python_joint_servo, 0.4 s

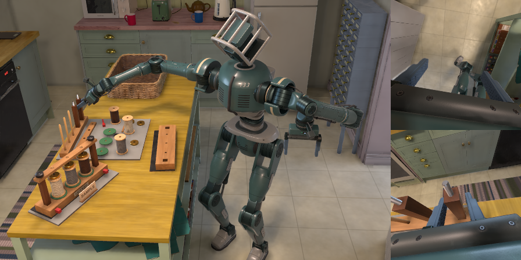R joints 82 88 -94 66 -128 36 55, 453 -800 124, 51 -64 -58, -78 -62 0, 39. L joints 119 97 -92 120 -79 115 -125, 288 441 219, 0 1 -100, 48 -87 -1, 110. Torso joints 410. Base. Camera 1632 986 1179, -66 -54 -52, -62 79 -3
right.servo_j([1.433, 1.532, -1.640, 1.152, -2.235, 0.628, 0.951])
right.gripper.move(0.039)
left.servo_j([2.075, 1.687, -1.598, 2.093, -1.384, 2.009, -2.189])
left.gripper.move(0.110)
torso.move(0.410)
base.move(0.000, 0.000, 0.000)

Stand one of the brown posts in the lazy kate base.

right.gripper.move(0.012)
